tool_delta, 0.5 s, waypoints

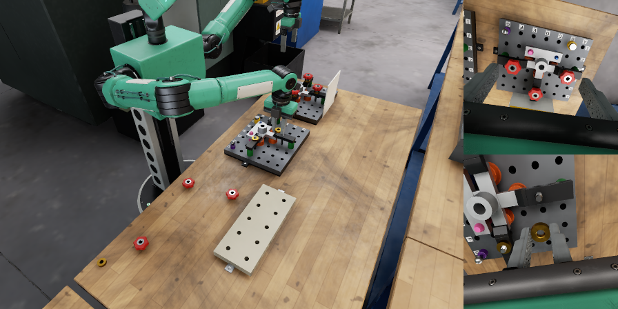R 150 692 894, -1 100 0, 84 1 -54, 24. L 232 538 1306, -1 100 0, 51 0 86, 110. Base. Camera 824, -3 67 74, 100 4 0

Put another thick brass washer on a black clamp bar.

R539505518499500501476 L500500500 B500500500
